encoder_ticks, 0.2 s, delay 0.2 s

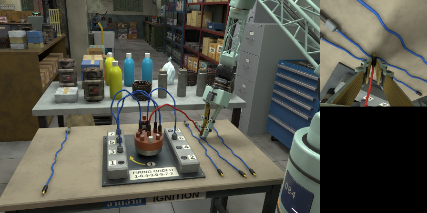R joints 84 54 115 47 29 21, 220 -614 44, 33 20 -92, -51 86 0, 14. Torso joints 238. Base. Camera 675 586 655, -17 -92 -35, -99 17 3
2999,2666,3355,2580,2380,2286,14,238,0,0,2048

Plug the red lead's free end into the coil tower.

3001,2652,3358,2566,2387,2301,0,238,0,0,2048
